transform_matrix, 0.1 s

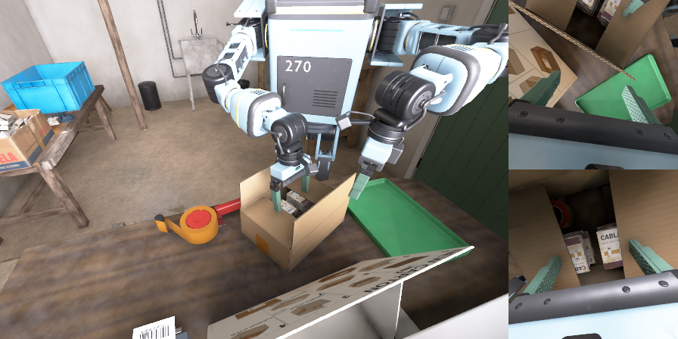R 517 24 111, 8 12 -99, 86 -51 1, 109. L 539 181 228, -1 -13 -99, -98 22 -2, 101. Base. Camera 1029 84 586, -76 -26 -59, -31 95 -2
right matrix: 0.502 0.862 0.077 0.517 0.854 -0.507 0.118 0.024 0.141 0.006 -0.990 0.111; gripper: 0.109
left matrix: -0.222 -0.975 -0.011 0.539 -0.966 0.221 -0.132 0.181 0.131 -0.018 -0.991 0.228; gripper: 0.101
base: 0.000 0.000 0.000

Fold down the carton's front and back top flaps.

right matrix: 0.501 0.862 0.077 0.514 0.854 -0.507 0.118 0.026 0.141 0.007 -0.990 0.104; gripper: 0.110
left matrix: -0.393 -0.915 -0.086 0.556 -0.892 0.402 -0.206 0.180 0.223 -0.004 -0.975 0.204
